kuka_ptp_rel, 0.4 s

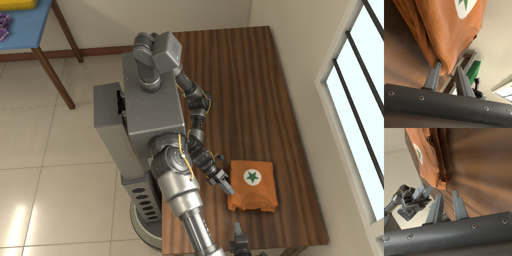R joints 51 77 -118 95 1 45 -62, 287 -380 76, 11 88 -47, -6 -47 -88, 20. L joints 30 -3 -110 97 40 -57 -63, 294 -218 82, 50 -65 -57, 35 -46 82, 30. Torso joints 835. Base. Camera 95 -693 1427, 6 53 -85, 98 -18 -4

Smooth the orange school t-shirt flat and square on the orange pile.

L: PTP_REL {A1 -0.14, A2 -0.03, A3 0.42, A4 -0.70, A5 -0.96, A6 0.52, A7 0.62}
